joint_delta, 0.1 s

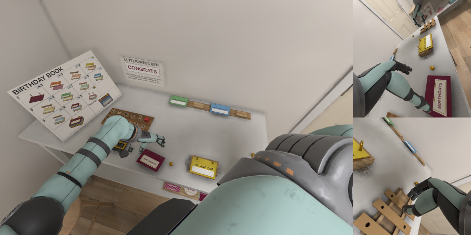R joints -53 79 -34 128 -8 -75 162, 31 -455 852, 0 0 -100, 56 -83 0, 22, tips 13 22 105, 17 56 106, 4 57 106. L joints 59 -8 -58 46 98 -72 -41, 379 -193 904, 0 0 -100, 34 94 0, 81, tips 13 10 103, 18 -89 104, 3 -90 105. Torso joints 372. Base. Head -40 49. Camera 61 -53 1500, 49 -42 -76, -64 -77 1

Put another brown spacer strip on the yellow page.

R504507494503501496508500t500501500i500500500m500500500 L501502500504500499504500 T499 B500500500 E500500
